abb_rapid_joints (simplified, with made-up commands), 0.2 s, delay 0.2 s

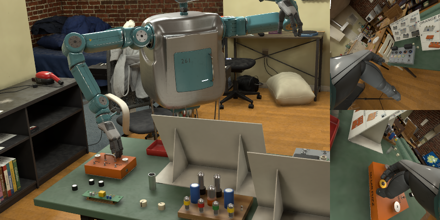R joints 22 95 -76 111 157 14 -69, 298 -474 61, 0 0 -100, 100 7 0, 31, tips 15 24 125, 24 69 125, 7 70 125. L joints 95 66 -47 119 82 -105 47, 415 315 493, 0 0 -100, -100 0 0, 96, tips 15 12 123, 21 -106 124, 4 -106 125. Torso joints 388. Base. Camera 1996 -953 807, -88 37 -31, 41 91 -6
T_ROB_R: MoveAbsJ [21.8,95.5,-76.3,110.8,156.8,14.3,-69.2], v10, fine, tool0;
T_ROB_R: g_MoveTo 30.5;
T_ROB_R: Set_thumb [15.4,23.9,124.5];
T_ROB_R: Set_index [24.3,69.3,125.0];
T_ROB_R: Set_middle [6.9,69.6,125.1];
T_ROB_L: MoveAbsJ [94.7,65.9,-46.6,119.1,82.1,-104.9,46.8], v10, fine, tool0;
T_ROB_L: g_MoveTo 96.0;
T_ROB_L: Set_thumb [15.2,12.0,123.1];
T_ROB_L: Set_index [21.2,-105.7,124.2];
T_ROB_L: Set_middle [4.1,-106.2,125.3];
Set_torso [388.4];
Set_base [0.0,0.0,0.0];

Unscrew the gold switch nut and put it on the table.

T_ROB_R: MoveAbsJ [22.1,95.0,-76.7,109.9,155.0,13.1,-68.5], v20, fine, tool0;
T_ROB_R: g_MoveTo 10.4;
T_ROB_R: Set_thumb [15.4,30.7,124.7];
T_ROB_R: Set_index [24.3,62.9,125.6];
T_ROB_R: Set_middle [5.9,68.1,125.3];
T_ROB_L: MoveAbsJ [94.8,65.7,-46.7,119.1,82.1,-105.0,46.8], v10, fine, tool0;
Set_base [0.0,0.1,0.0];
